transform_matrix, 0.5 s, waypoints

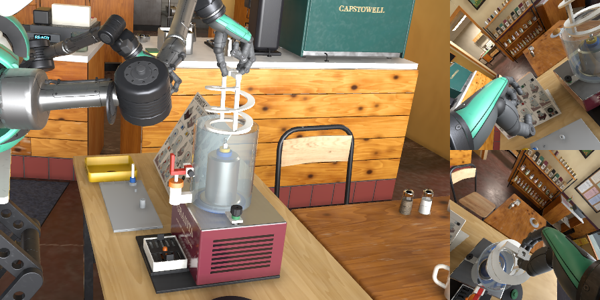R 559 -38 500, 2 0 -100, 100 1 2, 18, tips 15 32 124, 23 65 125, 7 65 125, -10 43 56, -22 41 51. L 453 223 360, 13 -1 -99, -99 0 -13, 30, tips 16 -16 107, 16 -78 107, 6 -43 75, -10 -40 66, -21 -39 60. Base. Camera 118 -1238 790, 32 88 -36, 95 -32 8
right matrix: -0.009 1.000 0.022 0.559 1.000 0.009 -0.001 -0.038 -0.002 0.022 -1.000 0.500; gripper: 0.018; thumb: 0.015 0.032 0.124; index: 0.023 0.065 0.125; middle: 0.007 0.065 0.125; ring: -0.010 0.043 0.056; little: -0.022 0.041 0.051
left matrix: -0.001 -0.991 0.132 0.453 -1.000 0.000 -0.008 0.223 0.008 -0.132 -0.991 0.360; gripper: 0.030; thumb: 0.016 -0.016 0.107; index: 0.016 -0.078 0.107; middle: 0.006 -0.043 0.075; ring: -0.010 -0.040 0.066; little: -0.021 -0.039 0.060
base: 0.000 0.000 0.000

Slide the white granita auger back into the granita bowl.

right matrix: -0.008 1.000 0.025 0.560 1.000 0.008 0.005 -0.038 0.004 0.025 -1.000 0.380; gripper: 0.003; thumb: 0.017 0.057 0.114; index: 0.022 0.052 0.121; middle: 0.006 0.054 0.121; ring: -0.010 0.043 0.055; little: -0.021 0.041 0.051
left matrix: -0.001 -0.992 0.129 0.453 -1.000 0.000 -0.007 0.222 0.007 -0.129 -0.992 0.360; middle: 0.007 -0.044 0.074; little: -0.021 -0.039 0.059
